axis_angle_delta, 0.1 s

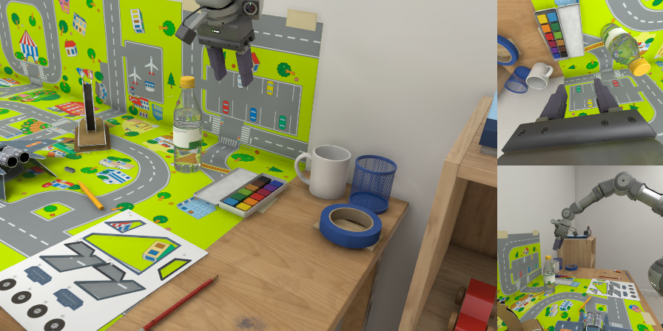R 721 -50 246, 36 0 -93, 0 100 0, 52. Camera -15 -534 483, 77 46 -44, 53 -84 6

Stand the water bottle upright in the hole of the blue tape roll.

position: 0.4 6.8 1.2; rotation: 0.15 0.94 0.32 0.1
